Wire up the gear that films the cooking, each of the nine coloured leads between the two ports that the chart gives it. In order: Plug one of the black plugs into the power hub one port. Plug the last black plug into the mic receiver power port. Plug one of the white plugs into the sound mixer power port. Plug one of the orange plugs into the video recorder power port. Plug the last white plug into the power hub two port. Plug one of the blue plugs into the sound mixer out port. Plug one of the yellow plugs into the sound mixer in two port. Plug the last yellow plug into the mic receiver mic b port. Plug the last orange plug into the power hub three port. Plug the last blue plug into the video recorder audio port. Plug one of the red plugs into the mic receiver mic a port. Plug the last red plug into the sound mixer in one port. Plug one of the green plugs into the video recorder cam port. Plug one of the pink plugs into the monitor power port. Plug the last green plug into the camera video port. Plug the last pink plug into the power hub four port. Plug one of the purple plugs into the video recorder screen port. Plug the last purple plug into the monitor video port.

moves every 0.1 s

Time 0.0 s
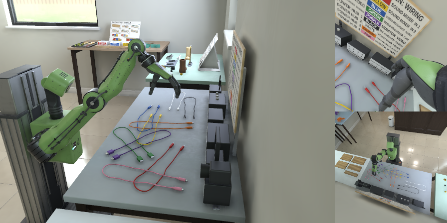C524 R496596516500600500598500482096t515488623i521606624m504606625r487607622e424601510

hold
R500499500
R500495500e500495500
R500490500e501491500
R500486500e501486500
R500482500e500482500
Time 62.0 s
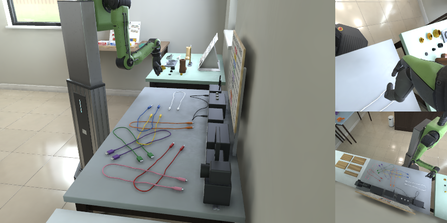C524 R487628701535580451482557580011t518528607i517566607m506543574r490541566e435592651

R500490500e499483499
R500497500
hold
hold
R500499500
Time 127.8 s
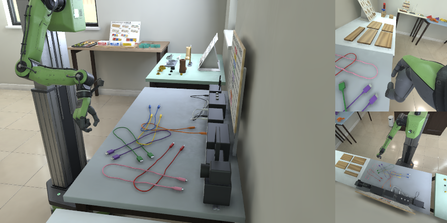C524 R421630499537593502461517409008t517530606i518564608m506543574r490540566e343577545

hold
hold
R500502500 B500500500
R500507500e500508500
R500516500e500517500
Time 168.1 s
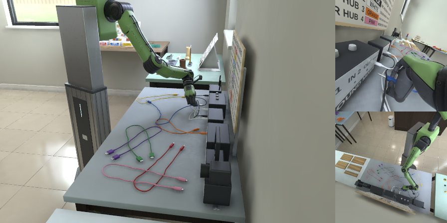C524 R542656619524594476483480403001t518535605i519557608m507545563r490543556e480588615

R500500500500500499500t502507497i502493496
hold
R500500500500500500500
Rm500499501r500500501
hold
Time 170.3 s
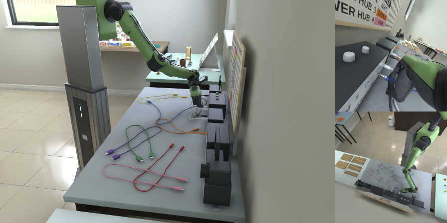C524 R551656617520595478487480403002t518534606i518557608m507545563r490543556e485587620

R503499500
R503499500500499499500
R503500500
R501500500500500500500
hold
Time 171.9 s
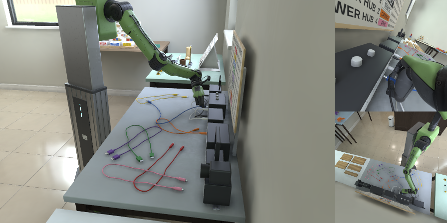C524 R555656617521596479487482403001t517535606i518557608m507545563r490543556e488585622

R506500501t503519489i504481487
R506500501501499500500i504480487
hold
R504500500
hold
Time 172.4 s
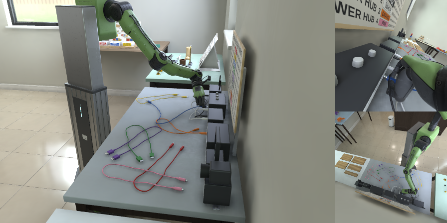C524 R555656617521596480487483402001t517535606i518557608m507545563r490543556e488585622

hold
R506500501
R508499501
R509499501
R510500501
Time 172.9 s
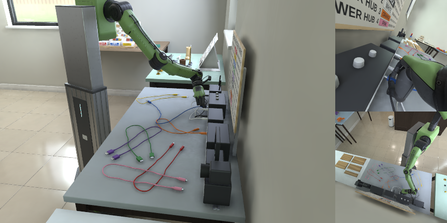C524 R556656617521596480487483402001t516535606i518557609m507545563r490543556e489585623

R511500501501499500500
R511500501501500500500
R509500501
R508500501501499500500
R507500501
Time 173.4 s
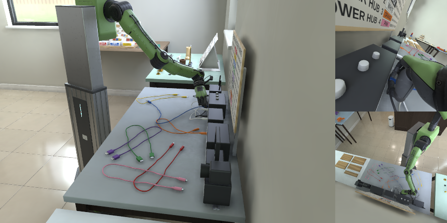C524 R558656616521596481487484402001t516536606i518558609m507545563r490543556e490584625

hold
hold
R503500501500499500500
R500499501t504519489
R500499502499499501500t503513493i503486491m500500503r500499502
R500498503t501502498i500498497m500499506r500497506
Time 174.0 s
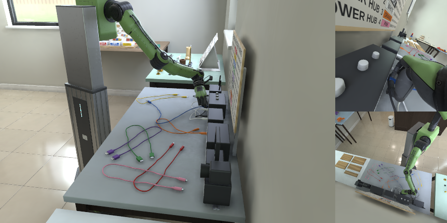C524 R558656616521596481487483402001t517536606i518558609m507545563r490543556e490585624

R498493504499500500500t500494502i499506499m500499510r500498506
R496488505498500499500t500492502i499508499r500497507
R492484506497500499500t500492502i499507499r500499505
R489484506497500499500t500497499i500503500m500500502
R488485506497500500500
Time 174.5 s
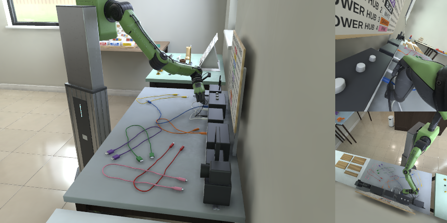C524 R555651619522595478487480403012t517528607i517566607m507544573r490540565e488585620

R488486507498500500500i500499500
R489489507498500500500
R491493505
R495497502
R498499501
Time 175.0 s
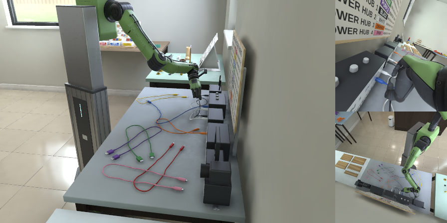C524 R550646621522594475487477403011t517528606i517566608m507543574r490540566e486585617

R500500501500500500500
R500500501
hold
R499499502501498497500t500503499i500497499
R498498503502497495500t500500501i500500501
R498496505503495492500t500502499i500498499
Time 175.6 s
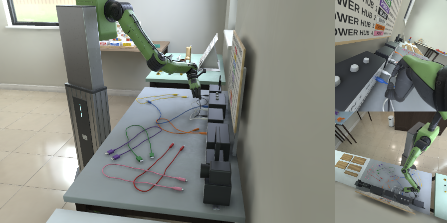C524 R550645622526594477489479403009t518530606i518564607m507543574r490540566e485585615

R498496506504494491500t500499500i500501500
R498497506504495492500
R498498505504496494500t500499501
hold
hold
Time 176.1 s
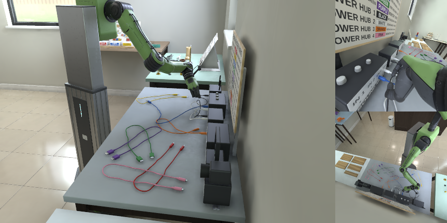C524 R550644625539591485494487401010t517529606i518565607m507543574r490540566e482584609

hold
hold
hold
B496500507
B490500520
R499499500 B482499537
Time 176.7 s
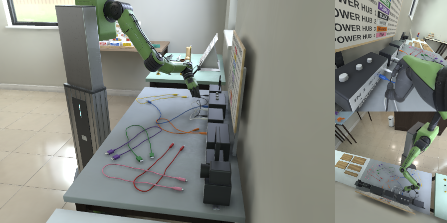C524 R549644628539591486497486401010t517529607i518565607m507543574r490540566e482584609

B475499552
R499498501 B468498565
B464497576
R500500500500499500500 B461496582
R500500500 B459496583
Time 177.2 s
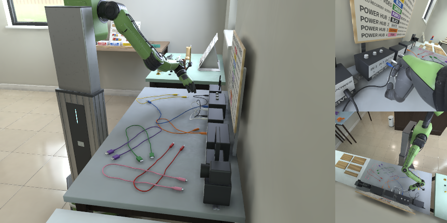C524 R542644650541591496521487403010t517529607i518565607m507543574r490540566e481584615

B459496582
B461496579
B464496572
B468497562
B474497549
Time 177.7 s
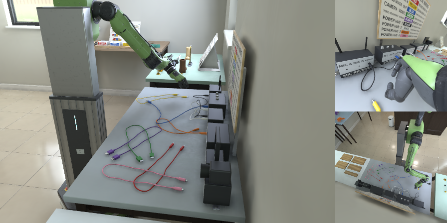C524 R530643671541591507544487411010t517529607i518565607m507543574r490540566e479584623

R500501500 B481498535
R500501500 B489498519
R500501500
R501501500500501500500
hold
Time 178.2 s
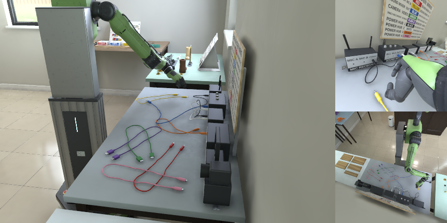C524 R527644674541591508548486413010t517529607i518565607m507543574r490540566e478584624

hold
hold
R499504502501503500500 B500500500
R499510504502507501500
R499518508504512502500
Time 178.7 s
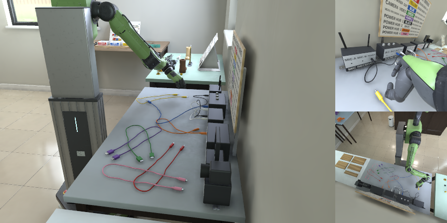C524 R527646675540591507542489410010t517529607i518565607m507543574r490540566e477585627

R498522510504514502500
R497523510504514502500
R497521509504513502500
R498517508503510502500
R499511505502507501500
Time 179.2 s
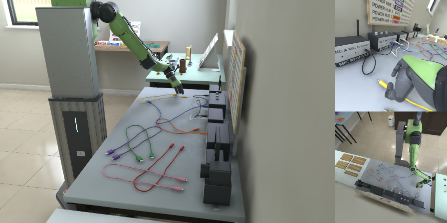C524 R526657680538592505521496402010t517529607i518565607m507543574r490540566e472589641

R499506503
hold
hold
hold
R503503501500500500500
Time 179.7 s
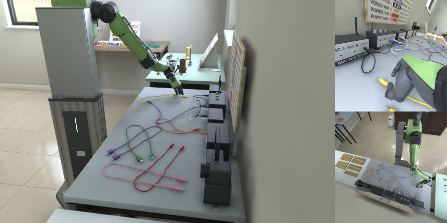C524 R526658680538592505520497402010t517529607i518565607m507543574r490540566e471589643

R506507502501500501500
R508511502501499502500
R509513502502499502500
R507513502
R504512501502500502500
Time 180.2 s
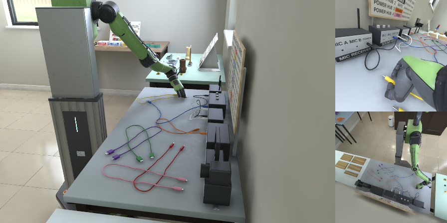C524 R530664681535593508521500402010t517529607i518565607m507543574r490540566e471588648

R501509501
R500505500
Rt500499500
Ri500500501
Rt500504501i500497501
Rt500504501i500496501
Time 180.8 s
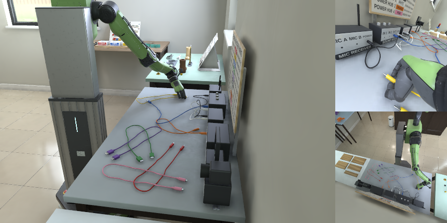C524 R530666681534594508520501402009t518530606i518565607m507543574r490540566e470588650

R500502500
Rt499503500i500495500
Ri501495500
hold
Rt500499500i500500501
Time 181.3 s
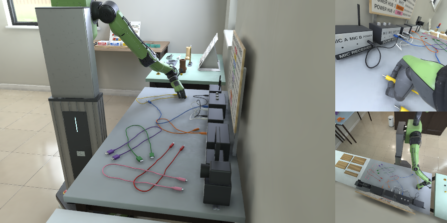C524 R530666682534594508520501402002t518534606i519558608m507543574r490540566e470587650

Rt501505497i501494497m500500499r500500499
Rt501512493i502488493m500500497r500500497
Rt502518489i503484489
Rt502516491m500500497r500500497
Rt502517491i503483490m500500497r500500497
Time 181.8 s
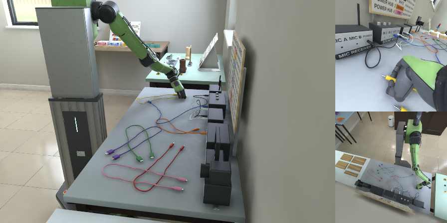C524 R530666681534594508520501402000t518536604i519557606m507543571r490540563e470588650

Rm500500497
Ri503483490m500500497r500500497
Rm500500497r500501497
R500500500
R499495500498501500500t503517490m500500497r500501498
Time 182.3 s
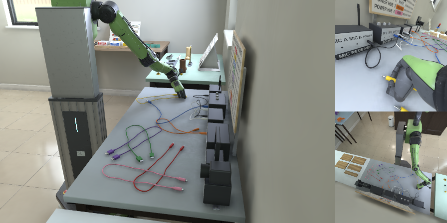C524 R530666682534594508520501402000t517536605i519556607m507544566r490541558e470588650

R499487500497502500500
R499476502495503499500t503513493i503487492m500501497r500501498
R497469504495501499500t502509496i502491495
R492466510496495500500t502507497i502492496r500501499
R487467515498488501500t501510495i502490494m500501499r500502499
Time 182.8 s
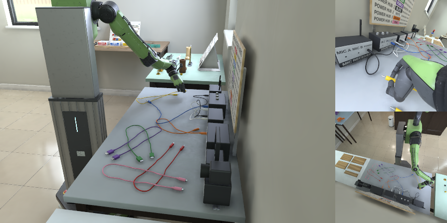C524 R528654684535594502521494402000t518536606i519556607m507545563r490542556e473587647

R482473520501482502500t502512494i502488493
R479481523504478503500t502514492i502486491r500501500
R482489520504481503500t502516491i503485490
R488494515503486502500t503517490i504483489m500500501
R494497509t503516491i503485490
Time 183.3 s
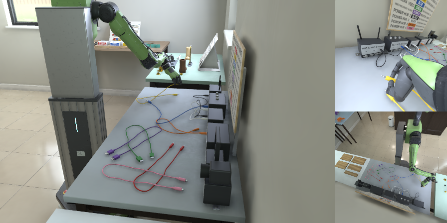C524 R519645694528595516550500413000t518536605i519556607m507545562r490544555e473588639

Rt502511494i502489493m500500499
R499500502500500500500t501506497i501493496m500500499r500500499
hold
Rr499500500
R500500500500500500500m500500501r500500501
